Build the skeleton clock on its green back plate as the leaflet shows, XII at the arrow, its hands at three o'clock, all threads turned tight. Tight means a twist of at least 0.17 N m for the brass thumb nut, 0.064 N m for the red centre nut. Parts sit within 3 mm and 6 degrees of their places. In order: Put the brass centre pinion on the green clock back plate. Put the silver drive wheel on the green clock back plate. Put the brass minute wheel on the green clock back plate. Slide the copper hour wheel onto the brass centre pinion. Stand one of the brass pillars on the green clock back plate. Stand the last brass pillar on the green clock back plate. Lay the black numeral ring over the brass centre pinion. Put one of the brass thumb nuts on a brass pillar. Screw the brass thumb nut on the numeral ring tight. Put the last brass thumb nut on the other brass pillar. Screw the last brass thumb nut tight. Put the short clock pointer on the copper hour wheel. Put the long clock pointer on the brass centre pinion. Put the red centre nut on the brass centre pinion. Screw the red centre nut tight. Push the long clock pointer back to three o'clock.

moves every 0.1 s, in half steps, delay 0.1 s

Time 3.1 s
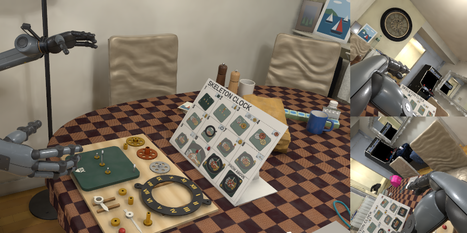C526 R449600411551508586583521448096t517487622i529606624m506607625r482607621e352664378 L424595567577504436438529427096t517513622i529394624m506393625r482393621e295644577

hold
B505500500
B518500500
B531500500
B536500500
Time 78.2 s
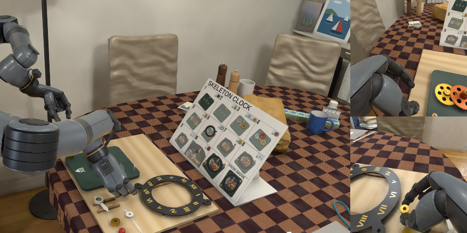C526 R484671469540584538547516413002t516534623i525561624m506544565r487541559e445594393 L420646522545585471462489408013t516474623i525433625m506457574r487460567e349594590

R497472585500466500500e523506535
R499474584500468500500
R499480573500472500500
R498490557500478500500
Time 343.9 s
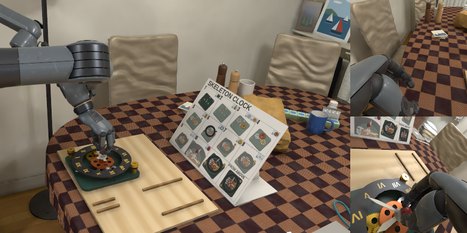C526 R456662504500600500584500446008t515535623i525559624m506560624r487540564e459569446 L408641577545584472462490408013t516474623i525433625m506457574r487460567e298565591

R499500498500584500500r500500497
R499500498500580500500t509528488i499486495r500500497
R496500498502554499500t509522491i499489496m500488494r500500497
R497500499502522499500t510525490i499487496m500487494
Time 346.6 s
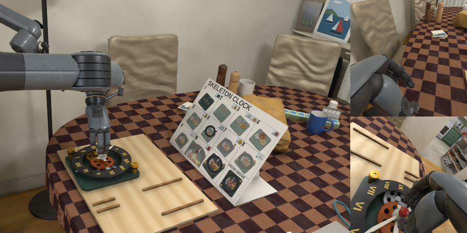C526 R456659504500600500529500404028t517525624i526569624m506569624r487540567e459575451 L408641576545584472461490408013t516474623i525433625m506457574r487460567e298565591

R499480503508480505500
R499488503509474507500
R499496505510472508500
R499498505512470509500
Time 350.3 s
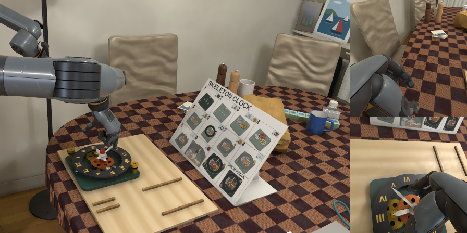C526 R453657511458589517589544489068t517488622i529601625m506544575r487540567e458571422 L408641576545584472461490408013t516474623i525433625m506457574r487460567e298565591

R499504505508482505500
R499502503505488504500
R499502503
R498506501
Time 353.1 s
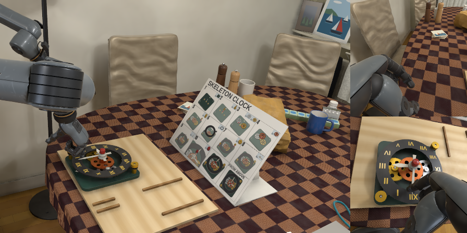C526 R429659494451586515587548505068t517488622i529601625m506544575r487540567e453568407 L408641576545584472461490408013t516474623i525433625m506457574r487460567e298565591

R499498505
R499498505
hold
R499500503
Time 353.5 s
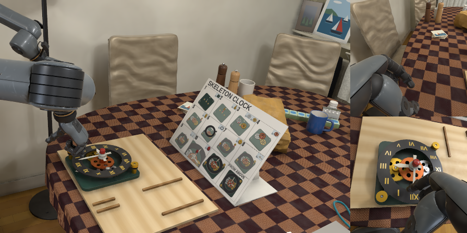C526 R429658494451586515587549505068t517488622i529601625m506544575r487540567e453568407 L408641576545584472462490408013t516474623i525433625m506457574r487460567e298565591

hold
R500500500
hold
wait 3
R502498499502496499500
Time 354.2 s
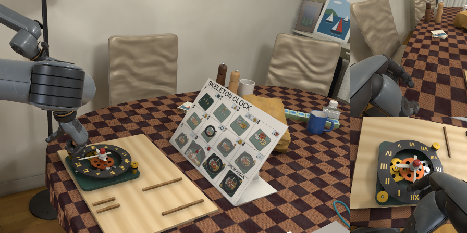C526 R429658495451586515587548505068t517488622i529601625m506544575r487540567e453568408 L408641576545584472461490408013t516474623i525433625m506457574r487460567e298565591

R502492496504494500500
R501486495507488500500
R503482494510484501500
R505478492510482501500
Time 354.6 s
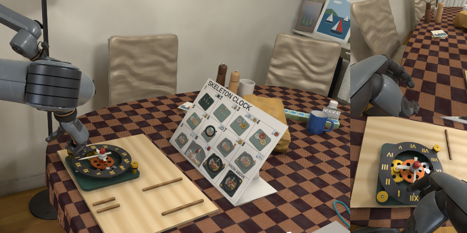C526 R430657494451586515587548511068t517488622i529601625m506544575r487540567e451567405 L408641576545584472461490408013t516474623i525433625m506457574r487460567e298565591

R505478492509482499500
R503484494507488500500
R501492497505492501500
R499496498
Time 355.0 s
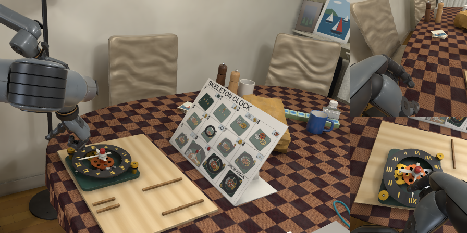C526 R431653493449585515585547524068t517488622i529601625m506544575r487540567e447565398 L408641576545584472461490408013t516474623i525433625m506457574r487460567e298565591

hold
hold
hold
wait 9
R502504499502496499500
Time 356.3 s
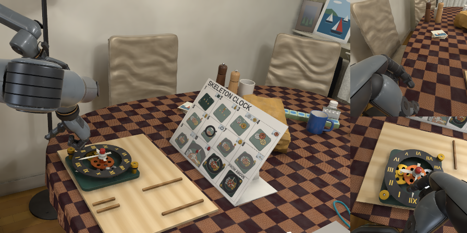C526 R430652492448584515584547526068t517488622i529601625m506544575r487540567e446565397 L408641576545584472461490408013t516474623i525433625m506457574r487460567e298565591

R502508496504492500500
R503516494507486500500
R506522490512482500500
R507524489513478499500
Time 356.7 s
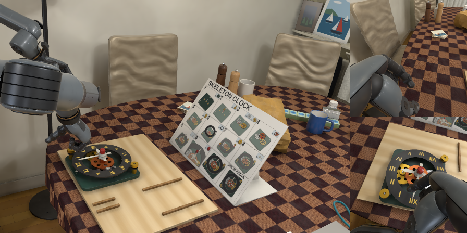C526 R431655492447584514582546535068t517488622i529601625m506544575r487540567e445565396 L408641576545584472461490408013t516474623i525433625m506457574r487460567e298565591

R506522490513478499500
R503518494510484501500
R502512496505490501500
R501508497
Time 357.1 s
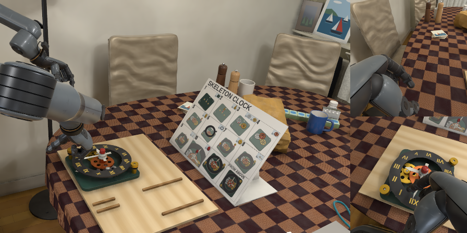C526 R432659490445583514576542549068t517488622i529601625m506544575r487540567e443566393 L408641576545584472461490408013t516474623i525433625m506457574r487460567e298565591

R501506497
R501504497
R501502495
R502502492
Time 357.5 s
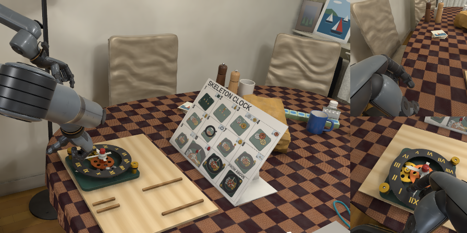C526 R432660489445582514576542550068t517488622i529601625m506544575r487540567e443566392 L408641576545584472462490408013t516474623i525433625m506457574r487460567e298565591

R504500491
R502500492
hold
hold
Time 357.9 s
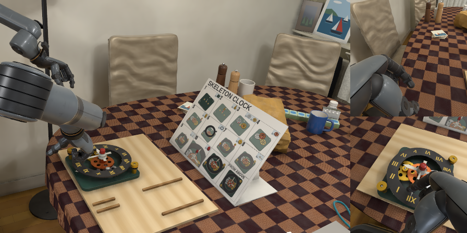C526 R433660488445582514576542550068t517488622i529601625m506544575r487540567e442566391 L408641576545584472461490408013t516474623i525433625m506457574r487460567e298565591

R499498503
R499498505
R499498505
hold
R499500503
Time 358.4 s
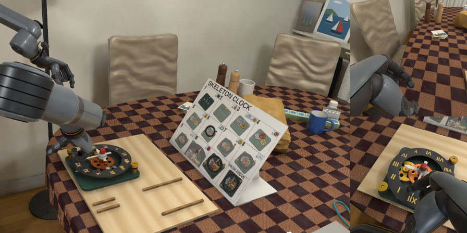C526 R433660488445582514576542550068t517488622i529601625m506544575r487540567e442566392 L408641576545584472461490408013t516474623i525433625m506457574r487460567e298565591

hold
R500500500
hold
hold
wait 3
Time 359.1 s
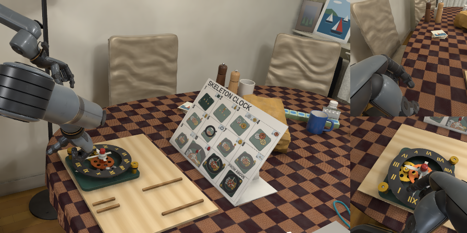C526 R433660489445582514576542550068t517488622i529601625m506544575r487540567e443566392 L408641576545584472461490408013t516474623i525433625m506457574r487460567e298565591

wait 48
R500494500
R500486500
R500474500
R500464500
R508458498502504499500
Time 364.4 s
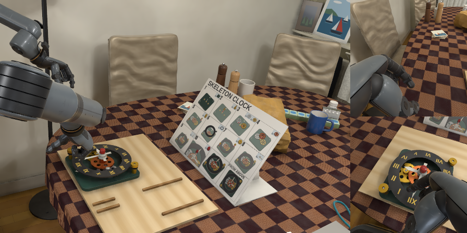C526 R433657489445583514576542550068t517488622i529601625m506544575r487540567e441565391 L408641576545584472461490408013t516474623i525433625m506457574r487460567e298565591

R516458495502510496500
R530466492502516496500
R544472488502522496500
R555478484503528494500
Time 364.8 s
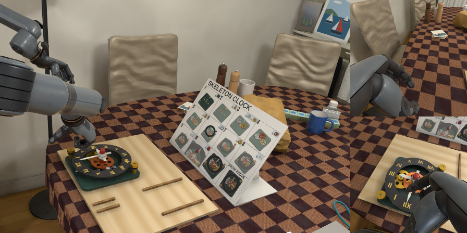C526 R436649488448584519580539545068t517488622i529601625m506544575r487540567e436562386 L408641576545584472461490408013t516474623i525433625m506457574r487460567e298565591

R559484482505532492500
R562486482505534492500
R562484482504534491500
R560484483504534491500
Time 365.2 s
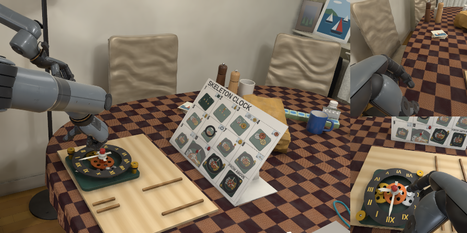C526 R449645485458585532590534527068t517488622i529601625m506544575r487540567e431559383 L408641576545584472461490408013t516474623i525433625m506457574r487460567e298565591

R562484482504534491500
R560484483502532492500
R560486483502532492500
R562486482504534491500
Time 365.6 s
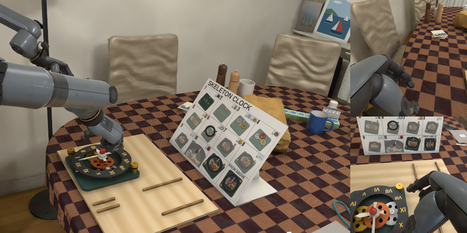C526 R463641481473586543596528504068t517488622i529601625m506544575r487540567e428558381 L408641576545584472461490408013t516474623i525433625m506457574r487460567e298565591

R562484482504534491500
R560484483505532492500
R558486484505532492500
R553488487502530492500
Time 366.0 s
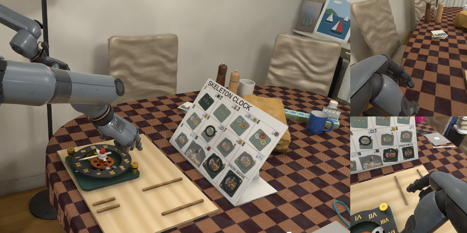C526 R477638478489586550595523481068t517488622i529601625m506544575r487540567e428558382 L408641576545584472461490408013t516474623i525433625m506457574r487460567e298565591

R545490490500526493500
R530492492501518495500
R518494494502510496500
R508496498
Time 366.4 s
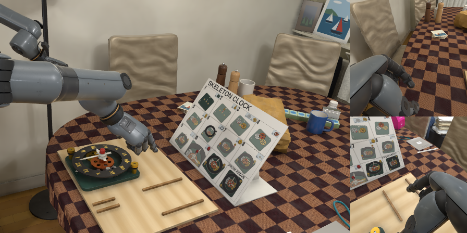C526 R487636476503585552591519463068t517488622i529601625m506544575r487540567e431558383 L408641577545585472462490408013t516474623i525433625m506457574r487460567e298565591

R502500499500502500500
hold
hold
hold
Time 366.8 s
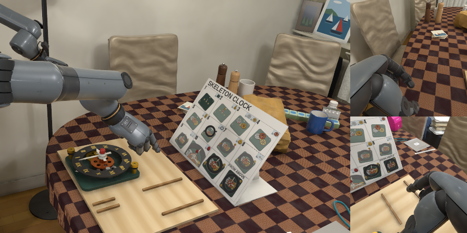C526 R488636475505585553590519461068t517488622i529601625m506544575r487540567e431558383 L408641576545584472461490408013t516474623i525433625m506457574r487460567e298565591

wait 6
Rm500500502
Ri501505498m500503517
Rm500520538
Rm500552544
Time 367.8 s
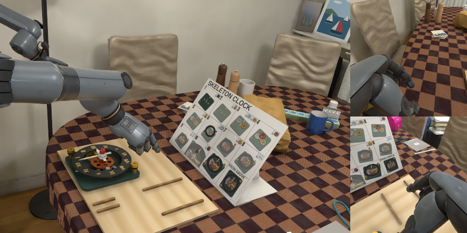C526 R488636475505585553590519461069t517487622i529601625m506544586r487540567e431558383 L408641576545584472461490408013t516474623i525433625m506457574r487460567e298565591

Rm500554531
hold
Rm500520500
hold
